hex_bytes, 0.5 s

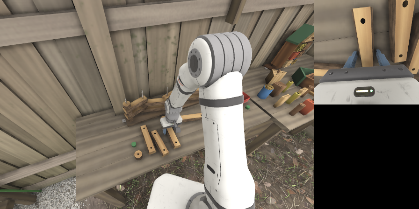R 76 694 416, 0 100 0, -94 0 -33, 58. Base. Head 16 48. Camera 713, 0 74 67, 100 0 0

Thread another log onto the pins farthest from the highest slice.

800800800800800800B74800800800800800
